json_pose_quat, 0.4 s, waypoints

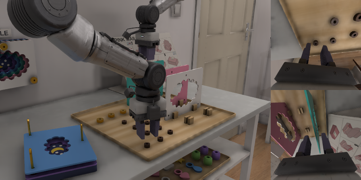R 108 -273 202, 0 0 -100, 98 -21 0, 34. L -124 75 53, 0 0 -100, -53 -85 0, 32. Base. Camera -508 675 400, 55 -78 -29, -81 -58 0
{"right": {"position": [0.108, -0.273, 0.202], "rotation": [0.001, -0.778, -0.628, -0.001], "gripper": 0.034}, "left": {"position": [-0.124, 0.075, 0.053], "rotation": [0.001, 0.961, -0.277, 0.000], "gripper": 0.032}, "base": [0.000, 0.000, 0.000]}

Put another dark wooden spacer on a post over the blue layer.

{"right": {"position": [0.108, -0.272, 0.202]}, "left": {"position": [-0.123, 0.076, 0.031]}}
